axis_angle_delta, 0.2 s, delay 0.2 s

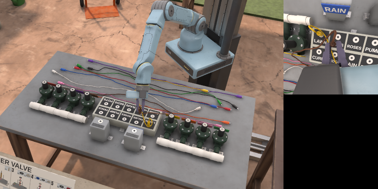R 666 388 116, 33 52 -79, 86 -51 2, 13. Base. Camera 1264 1303 1268, -39 -60 -69, -85 52 3

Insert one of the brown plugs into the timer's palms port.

position: 2.5 0.7 -2.8; rotation: 0.18 -0.86 0.47 1.4; gripper: 0.0
base: 0.0 0.0 0.0
